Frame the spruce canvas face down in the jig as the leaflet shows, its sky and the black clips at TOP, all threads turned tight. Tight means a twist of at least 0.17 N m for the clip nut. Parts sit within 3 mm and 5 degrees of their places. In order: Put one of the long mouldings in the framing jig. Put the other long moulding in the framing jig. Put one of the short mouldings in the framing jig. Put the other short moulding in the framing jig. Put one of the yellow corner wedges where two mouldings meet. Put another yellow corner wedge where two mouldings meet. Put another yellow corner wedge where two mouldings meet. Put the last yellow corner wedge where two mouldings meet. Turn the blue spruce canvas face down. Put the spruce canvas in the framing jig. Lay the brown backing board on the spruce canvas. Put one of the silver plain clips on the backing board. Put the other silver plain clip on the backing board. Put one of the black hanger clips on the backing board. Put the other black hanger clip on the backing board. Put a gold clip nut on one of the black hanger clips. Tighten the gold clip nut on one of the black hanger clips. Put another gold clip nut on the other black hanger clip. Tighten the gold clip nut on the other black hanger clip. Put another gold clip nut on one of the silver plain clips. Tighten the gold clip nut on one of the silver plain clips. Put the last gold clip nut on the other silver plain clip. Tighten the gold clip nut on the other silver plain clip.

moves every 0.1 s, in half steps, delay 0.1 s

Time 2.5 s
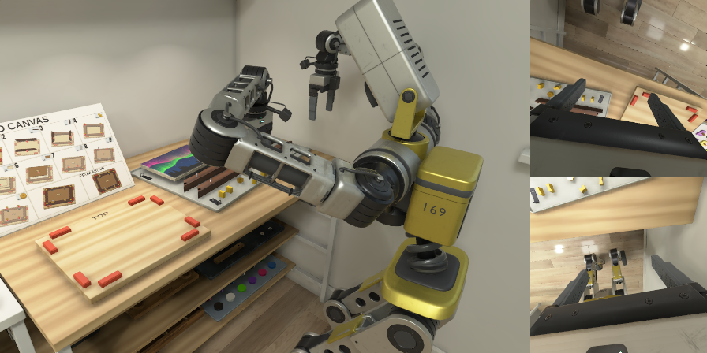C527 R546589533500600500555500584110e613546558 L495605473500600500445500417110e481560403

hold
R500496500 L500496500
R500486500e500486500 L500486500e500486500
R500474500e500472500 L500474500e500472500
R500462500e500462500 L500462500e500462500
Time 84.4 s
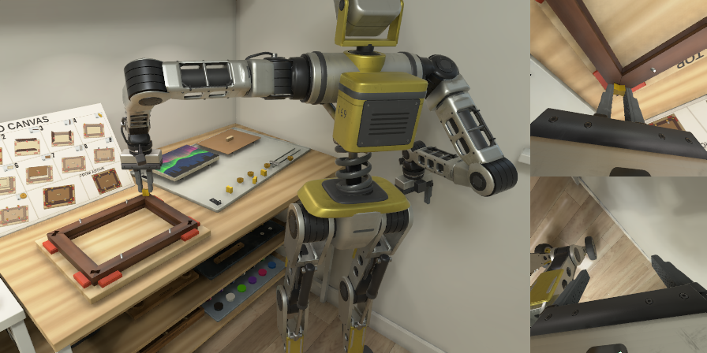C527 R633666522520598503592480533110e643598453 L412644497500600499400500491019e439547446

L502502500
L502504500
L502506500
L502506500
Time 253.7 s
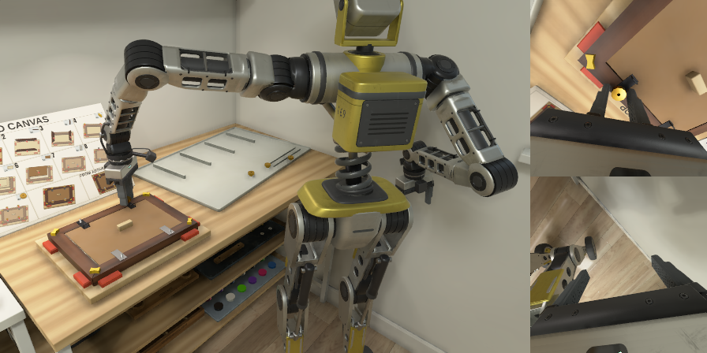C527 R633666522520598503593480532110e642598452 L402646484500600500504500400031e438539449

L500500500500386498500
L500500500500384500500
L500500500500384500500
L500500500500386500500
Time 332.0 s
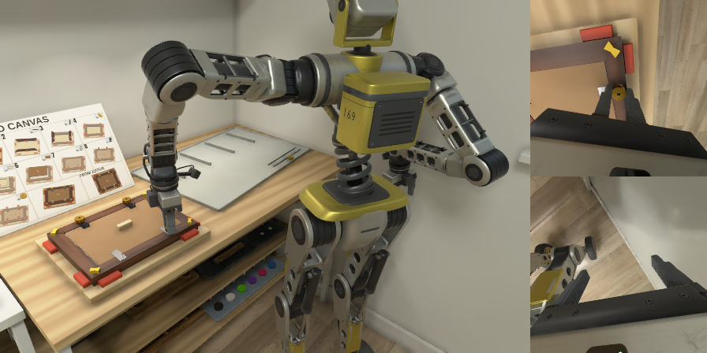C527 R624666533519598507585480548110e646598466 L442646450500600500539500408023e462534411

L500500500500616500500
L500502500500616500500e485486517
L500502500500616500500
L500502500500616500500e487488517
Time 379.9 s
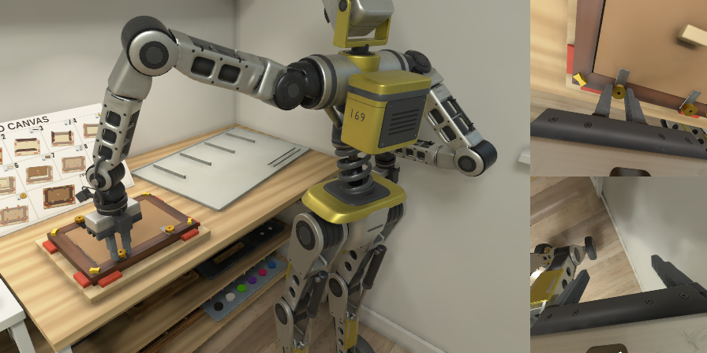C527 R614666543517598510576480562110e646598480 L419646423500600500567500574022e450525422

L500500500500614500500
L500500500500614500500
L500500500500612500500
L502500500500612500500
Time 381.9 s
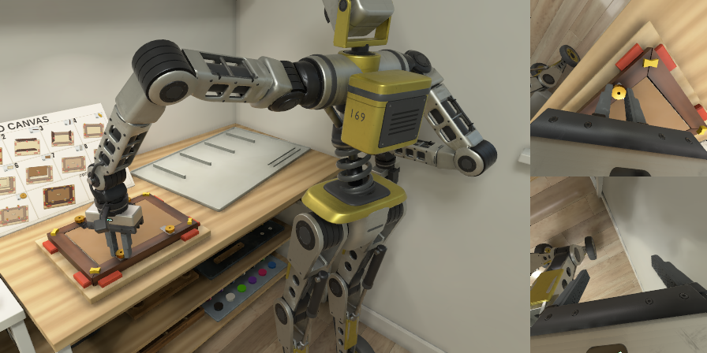C527 R614666543517598510576480562110e646598480 L419646423500600501405500532022e460534405

L500502496498612500500
L500502498500612500500
L500502498500614500500
L500502498500614500500
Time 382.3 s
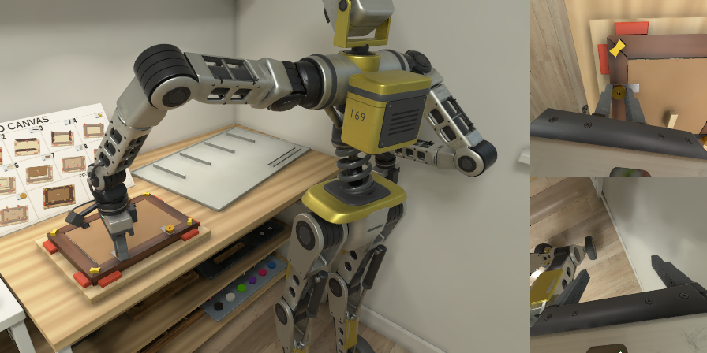C527 R614666543517598510576480562110e646598480 L420646423500600500451500587022e461535404

L498502498500614500500
L498502498500606500500
L498502498500566500500
L498502500500524500500
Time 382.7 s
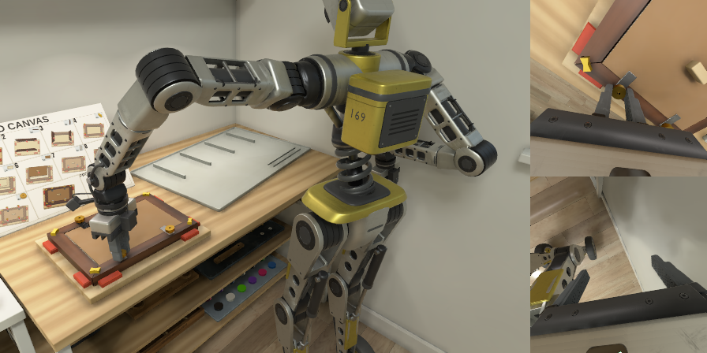C527 R614666543517598510576480562110e646598480 L420646423500600500526500597022e462536403

hold
hold
L498502500500500500510
L498502500500500500509
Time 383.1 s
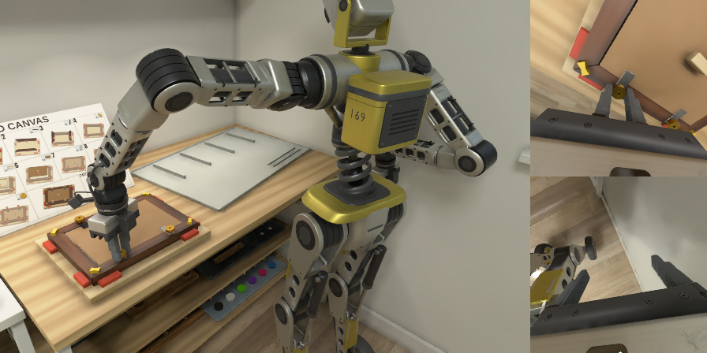C527 R614666543517598510576480562110e646598480 L420646423500600500531500595023e462536403

hold
hold
L500498500500474500500
L500500500500428500500
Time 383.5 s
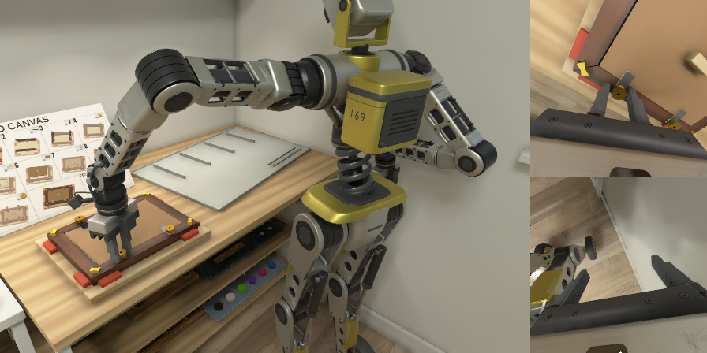C527 R614666543517598510576480562110e646598480 L419646423500600500529500596031e462536403

L500500500500398500500
L500500500500388500500
L500500500500386500500
L498500500500386500500
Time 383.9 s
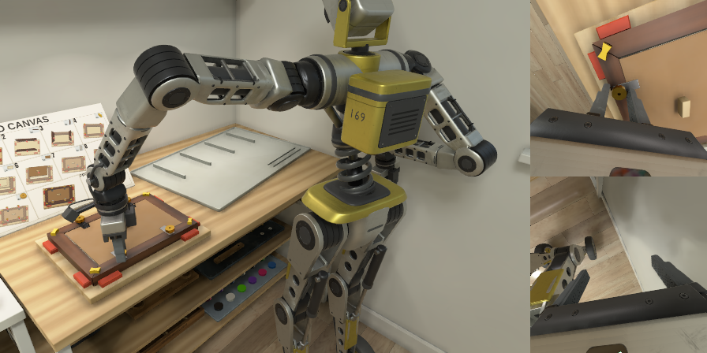C527 R614666543517598510576480562110e646598480 L419646423500600500458500591031e461535404

L500500500500386500500
L500500500500386500500
L500500500500386500500
L500500500500386500500
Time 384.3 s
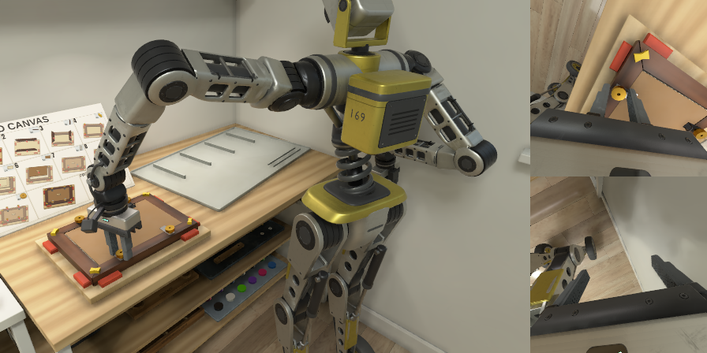C527 R614666543517598510576480562110e646598480 L419646423500600500404500529031e459533406

L500500500500386500500
L500500500500386500500
L500500500500386498500e496498504
L500500500500386498500
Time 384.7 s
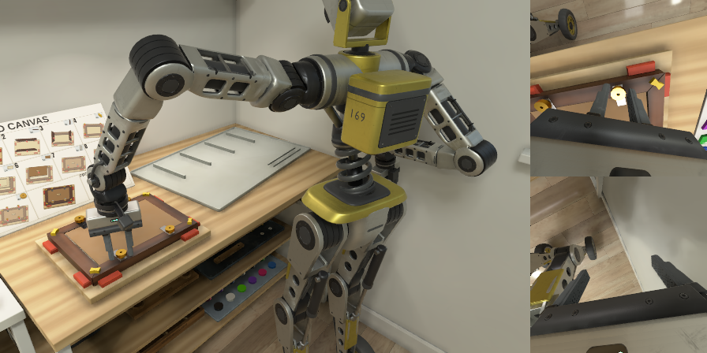C527 R614666543517598510576480562110e646598480 L419646423500600500414500448031e458532408

L500500500500386500500
L500500500500386500500
L498500500500388500500
L500500500500386500500
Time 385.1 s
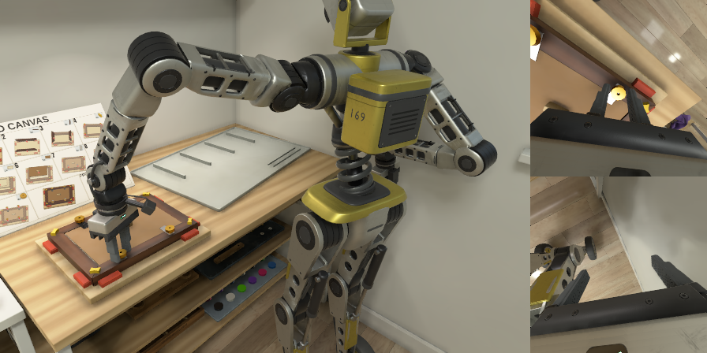C527 R614666543517598510576480562110e646598480 L419646423500600500481500402031e457531409

L500500500500386500500
L500500500500386500500
L500500500500386500500
L500500500500386500500
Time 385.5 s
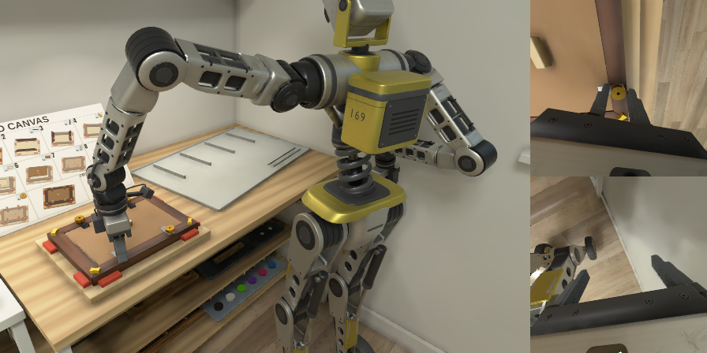C527 R614666543517598510576480562110e646598480 L419646423500600500561500420031e455529412

L500500500500388500500
L498500500500388500500
L498500500500386500500
L500498500500386500500
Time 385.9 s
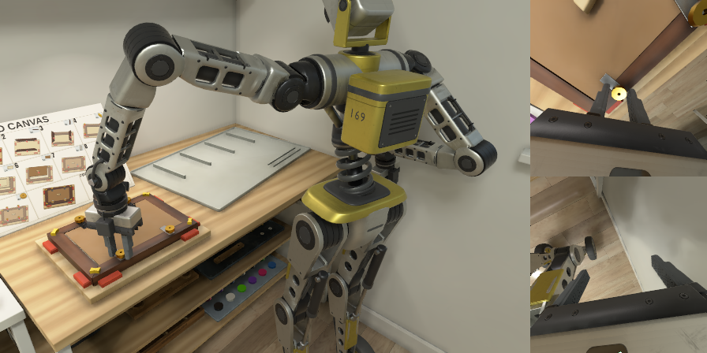C527 R614666543517598510576480562110e646598480 L419646423500600500600500491031e453528415

L500498500500386500500
L500500500500386500500
L500502500500386500500
L500500500500388500500
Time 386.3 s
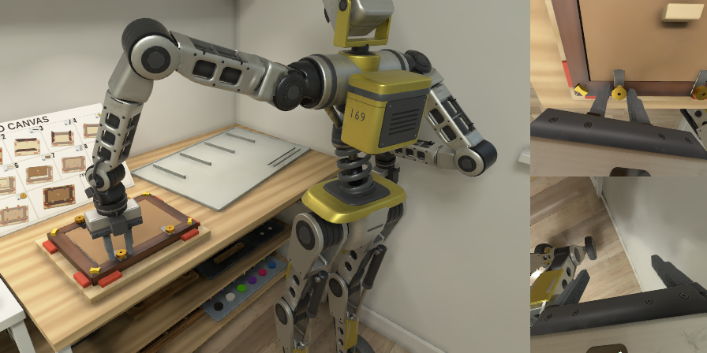C527 R614666543517598510576480562110e646598480 L419646423500600500565500576031e450526420

L500500500500412500469
L500500500500456500500
hold
hold
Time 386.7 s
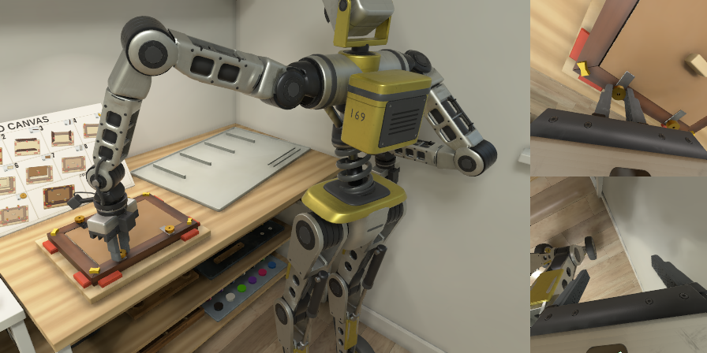C527 R614666543517598510576480562110e646598480 L419646423500600500530500595023e449525423

L500500500500526500500
L500500500500570500500
L500500500500602500500
L500500500500612500500
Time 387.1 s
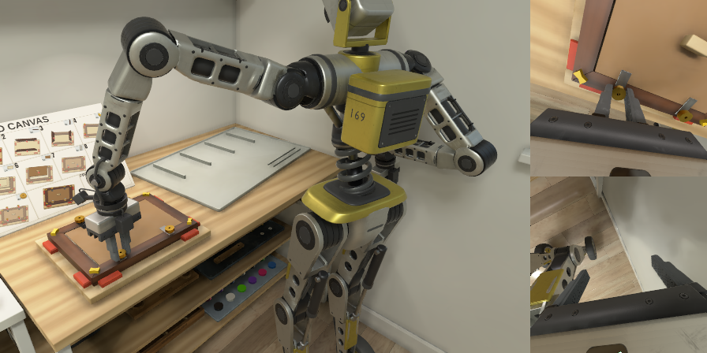C527 R614666543517598510576480562110e646598480 L419646423500600500559500580023e450526421

L500500500500614500500
L500500500500614500500
L500500500500614500500
L500500500500614500500
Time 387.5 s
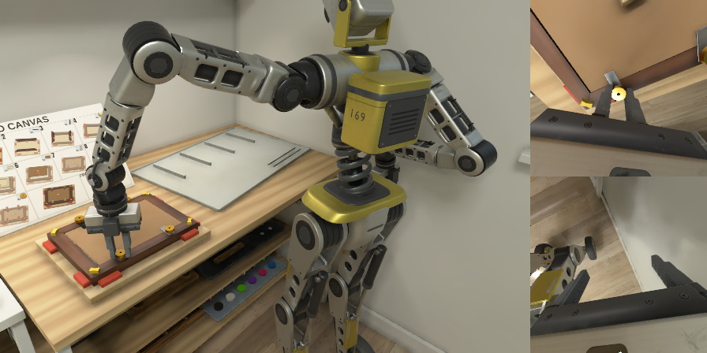C527 R614666543517598510576480562110e646598480 L419646423500600500600500510023e452527416

L500500500500614500500
L500500500500614500500
L498500500500612500500
L498500500500612500500
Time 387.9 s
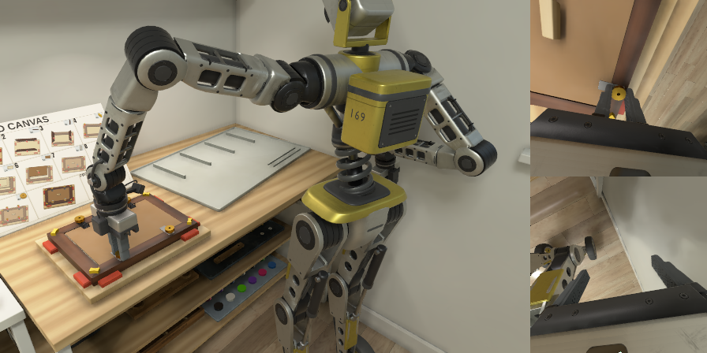C527 R614666543517598510576480562110e646598480 L419646423500600500566500425023e455529412

L500500500500614500500
L500500500500614500500
L500500500500614500500
L500500500500614500500
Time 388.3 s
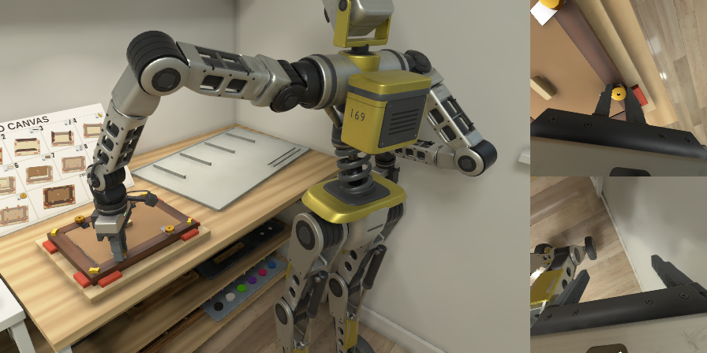C527 R614666543517598510576480562110e646598480 L419646423500600500499500400023e456531410

L500500500500614500500
L500500500500614500500
L500500500500614500500
L500500500500614500500
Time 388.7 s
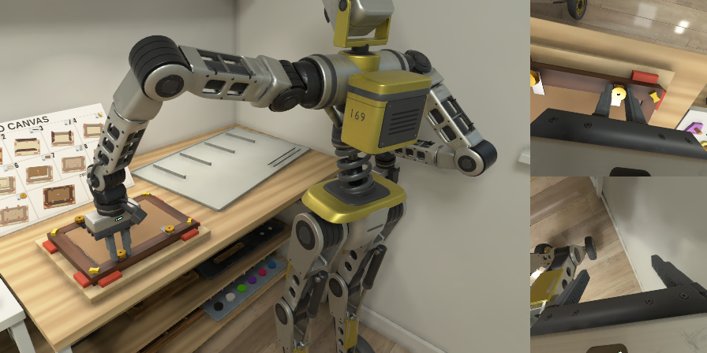C527 R614666543517598510576480562110e646598480 L419646423500600500425500434023e458532408

L500500500500614500500
L500500500500614500500
L500500500500614500500
L500500500500614500500
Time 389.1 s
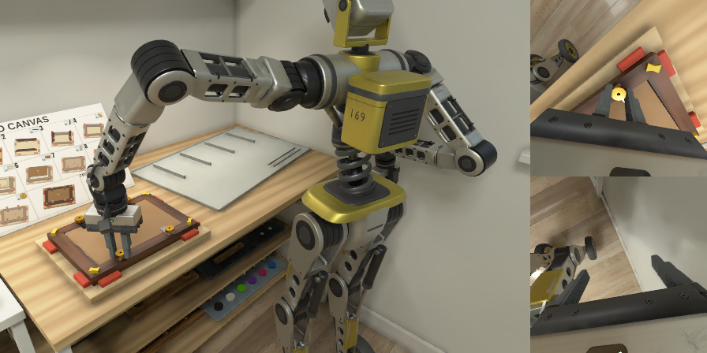C527 R614666543517598510576480562110e646598480 L419646423500600500401500511023e459534406

L500502500500614500500
L500502500500614500500
L500502500500614500500
L500502500500614500500
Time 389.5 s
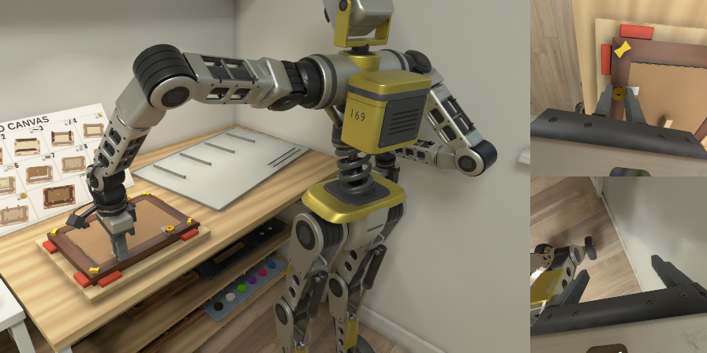C527 R614666543517598510576480562110e646598480 L419646423500600500442500582023e460535404

L500502500500614500500
L500502500500614500500
L500502500500588500500
L500502500500544500500
